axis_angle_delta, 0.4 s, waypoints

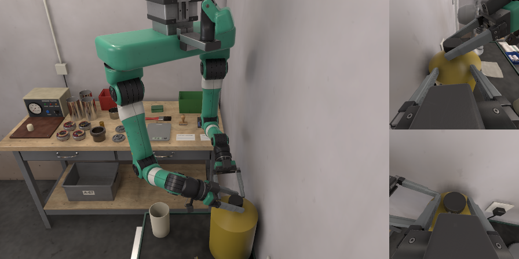R 410 -8 261, 42 78 -47, 88 -47 0, 66. L 355 15 229, 81 -43 -41, -46 -89 1, 80. Base. Camera 870 -532 1002, -68 49 -54, 58 81 1

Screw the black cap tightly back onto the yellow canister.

right position: -0.2 0.1 0.0; rotation: -0.01 0.01 1.00 18.0
left position: 0.1 0.0 -0.5; rotation: 0.91 0.41 0.10 0.8
base: 0.0 0.0 0.0
